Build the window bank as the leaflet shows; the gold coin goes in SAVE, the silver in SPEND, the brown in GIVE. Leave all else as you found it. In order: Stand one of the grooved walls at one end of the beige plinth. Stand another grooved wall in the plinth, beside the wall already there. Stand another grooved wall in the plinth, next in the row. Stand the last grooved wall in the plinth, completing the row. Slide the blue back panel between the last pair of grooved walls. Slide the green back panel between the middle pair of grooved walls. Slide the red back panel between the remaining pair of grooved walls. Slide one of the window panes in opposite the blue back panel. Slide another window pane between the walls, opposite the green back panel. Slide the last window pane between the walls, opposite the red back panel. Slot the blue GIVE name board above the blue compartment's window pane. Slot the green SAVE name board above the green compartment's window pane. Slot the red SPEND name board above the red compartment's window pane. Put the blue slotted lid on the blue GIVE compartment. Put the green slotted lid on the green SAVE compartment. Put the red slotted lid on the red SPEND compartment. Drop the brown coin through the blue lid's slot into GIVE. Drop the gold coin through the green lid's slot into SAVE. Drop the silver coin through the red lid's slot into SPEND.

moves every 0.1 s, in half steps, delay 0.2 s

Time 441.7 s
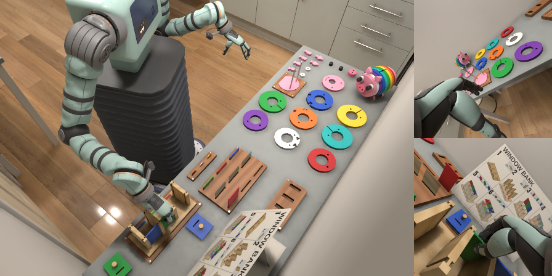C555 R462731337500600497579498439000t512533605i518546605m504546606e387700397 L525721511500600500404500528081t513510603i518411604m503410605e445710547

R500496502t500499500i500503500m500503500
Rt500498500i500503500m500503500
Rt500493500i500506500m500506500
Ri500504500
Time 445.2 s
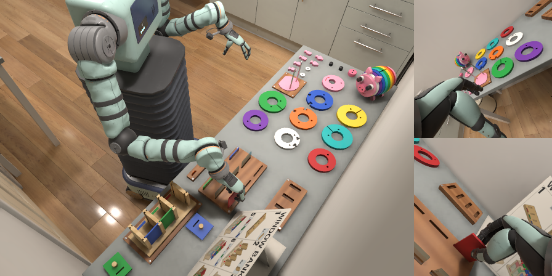C555 R516734357500600500578500437016t512525605i518553605m504554605e427702389 L525721511500600500404500528081t513510603i518411604m503410605e445710547

hold
R500496500
hold
Rt500507499i499495500m500496500
R498498500
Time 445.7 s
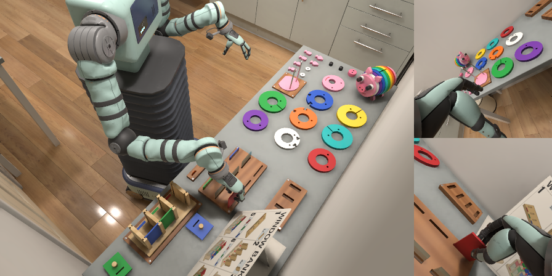C555 R516734357500600500578500437016t512525605i518553605m504554605e427702389 L525721511500600500404500528081t513510603i518411604m503410605e445710547

R498500500t500507500i500494500m500496501
R498498501500502500500t500505500i500494500m500496500
Rt500504500i500494500m500495500
R500496502t500504500m500495500
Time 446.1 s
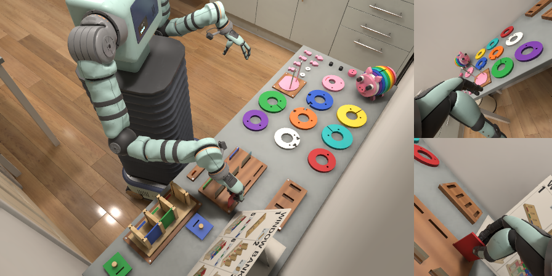C555 R516734356500600500578500437006t512531604i518548606m504550605e427702389 L525721511500600500404500528081t513510603i518411604m503410605e445710547

Rt500500499i500499499m500495500
Rt501504499i500495499m500500499
Rt501509497i500493498m500499499
Rt501513495i499491497m500499498
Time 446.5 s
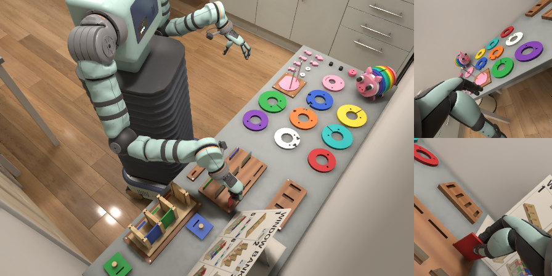C555 R516734356500600500577500436001t512531605i518545606m504545606e427702390 L525721511500600500404500528081t513510603i518411604m503410605e445710547

Rt501512496m500498499
Rm500497499
R498486501
R498466501
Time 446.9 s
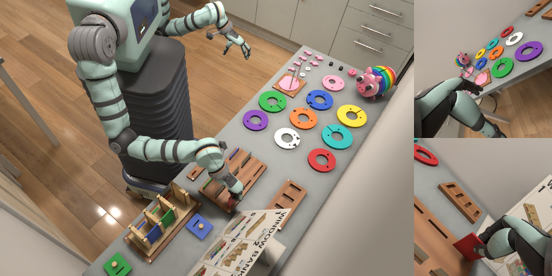C555 R516734357500600500577500436000t512533605i518544606m504546605e427702390 L525721511500600500404500528081t513510603i518411604m503410605e445710547

R492444500499500498500
R478424499496498493500
R454420495494498492500
R430426491495500495500
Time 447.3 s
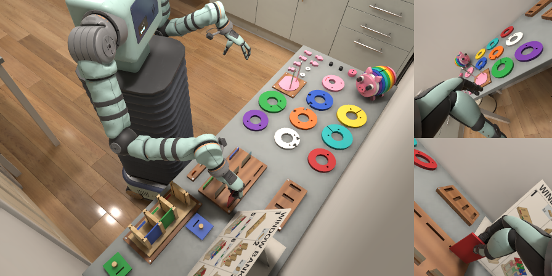C555 R516728356501600500577499436000t512533605i518544606m504546605e428702389 L525721511500600500404500528081t513510603i518411604m503410605e445710547

R414440489
R404452487500500502500
R401462484501500504500
R401472482
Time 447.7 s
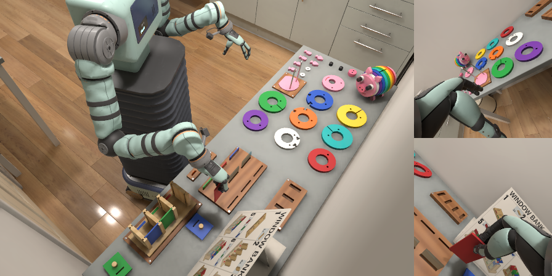C555 R502712354506600496577493437000t512533605i518544606m504546605e417702388 L525721511500600500404500528081t513510603i518411604m503410605e445710547

R409480484501500502500
R423486487501500502500
R445492491
R467500494
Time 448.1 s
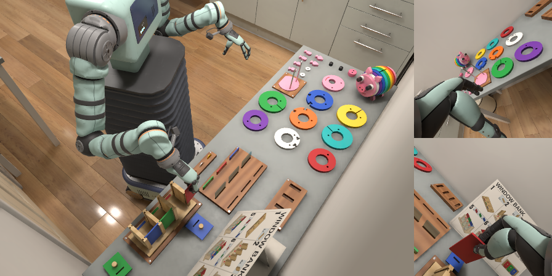C555 R481706351504600497578495437000t512533605i518544606m504546605e401700388 L525721511500600500404500528081t513510603i518411604m503410605e445710547

R484502498
hold
hold
hold
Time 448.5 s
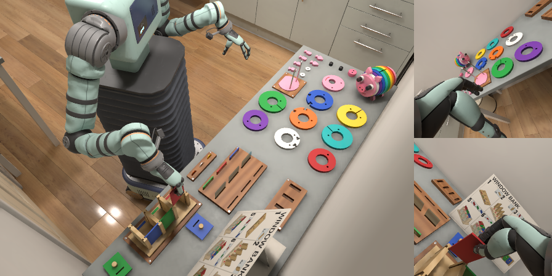C555 R472706349503600497578496437000t512533605i518544606m504546605e393699389 L525721511500600500404500528081t513510603i518411604m503410605e445710547

hold
R500498502
hold
R501498502
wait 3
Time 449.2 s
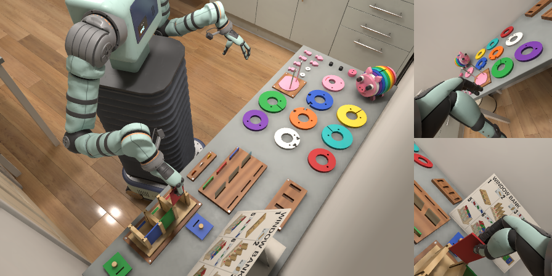C555 R472706349503600497578496437000t512533605i518544606m504546605e393699389 L525721511500600500404500528081t513510603i518411604m503410605e445710547

R500500502500506498500
R498502501499512498500
R498502501499510498500
R500502502
R500502502
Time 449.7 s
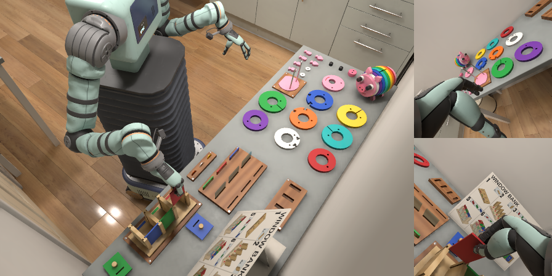C555 R472707349504600497575495434000t512533605i518544606m504546605e394700391 L525721511500600500404500528081t513510603i518411604m503410605e445710547

R500504500
R500504500
R500504502
hold
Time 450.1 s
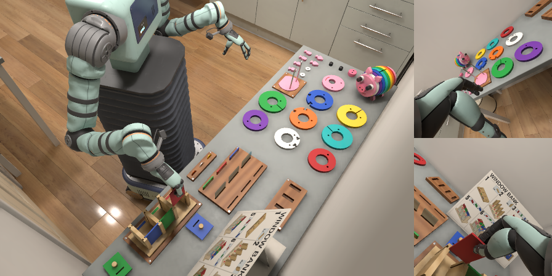C555 R472708349505600497573494432000t512533605i518544606m504546605e394700392 L525721511500600500404500528081t513510603i518411604m503410605e445710547

hold
hold
R501516502
R501538502
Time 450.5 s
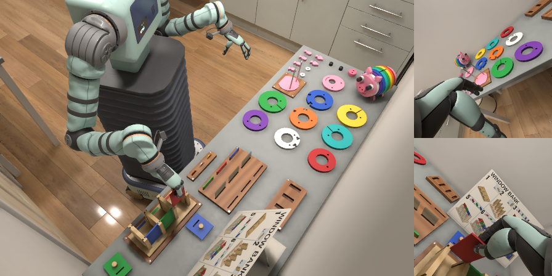C555 R472709349505600497573494432000t512533605i518544606m504546605e393700393 L525721511500600500404500528081t513510603i518411604m503410605e445710547

R500552502
R500560502
R498560501t503511496i500493497m500497497
R500552502
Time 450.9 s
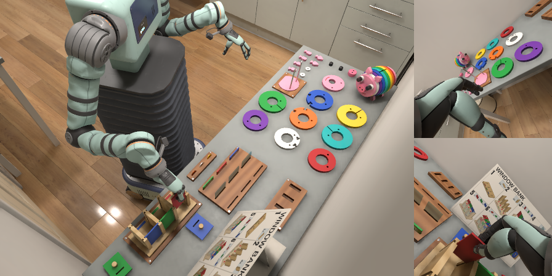C555 R472719349505600497573495432000t512533605i518544606m504546605e392702396 L525721511500600500404500528081t513510603i518411604m503410605e445710547

R500536502
R500522502
R500508502
R500500500
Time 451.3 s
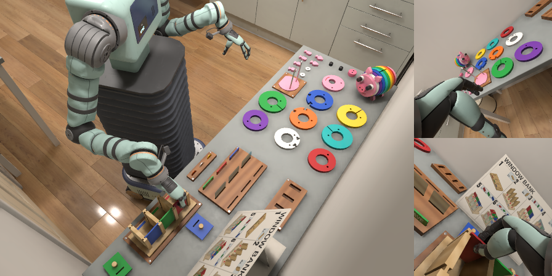C555 R472730349505600497573494432000t513533604i519545606m504546604e390703401 L525721511500600500404500528081t513510603i518411604m503410605e445710547

hold
hold
R500496502
hold
Rt501505499i499496499m500498500
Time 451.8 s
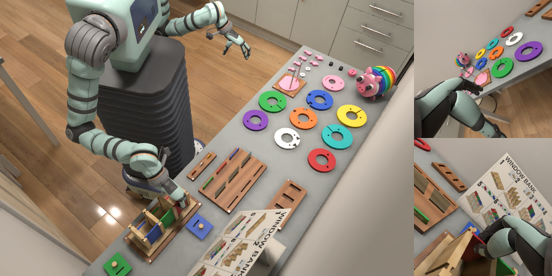C555 R472731349505600497573494432000t513533604i519545606m504546604e390703401 L525721511500600500404500528081t513510603i518411604m503410605e445710547

Rt499500500i500499500m500499500
R500494500t500499500i500501500m500501500
Rt500499499i500502499m500502499
Rt501498499i500503499m500503499
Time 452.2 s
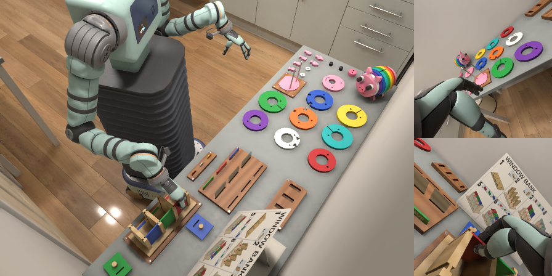C555 R472730349505600497573494432001t512532605i519545606m504547605e390703402 L525721511500600500404500528081t513510603i518411604m503410605e445710547

Rt500497500i500503500m500503500
Rt500494500i500508500m500506501
Rm500504501
Ri499504500
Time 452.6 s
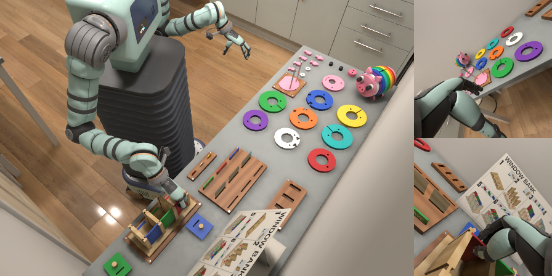C555 R472730349505600497573494432007t513529604i519548606m504550604e390703401 L525721511500600500404500528081t513510603i518411604m503410605e445710547

hold
R500488502
R500470502
R503452503
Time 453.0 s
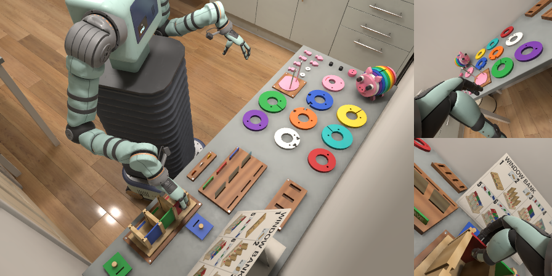C555 R472730349505600497573494432015t513525604i518554606m504553605e390703401 L525721511500600500404500528081t513510603i518411604m503410605e445710547

R507444504
R522444512500498502500
R548450524
R570468534501498502500
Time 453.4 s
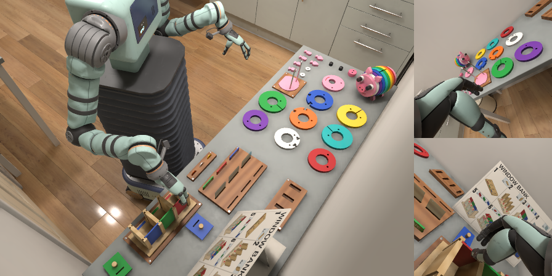C555 R473720350505600497574494432015t513525604i518554606m504553605e392702398 L525721511500600500404500528081t513510603i518411604m503410605e445710547

R585490539503496505500
R587514542503494505500
R583534541503494503500
R571550538503496503500
